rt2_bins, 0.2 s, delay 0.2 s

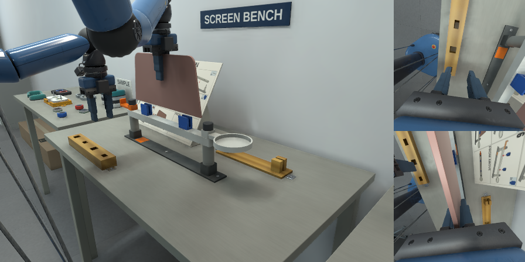R 524 32 262, 0 0 -100, 98 -18 0, 10. L 383 168 148, 0 0 -100, 98 -18 0, 39. Base. Camera -95 -592 387, 74 59 -33, 62 -79 -2

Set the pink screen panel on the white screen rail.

0 128 128 128 128 128 128 254 128 128 128 128 128 128 149 128 128 128
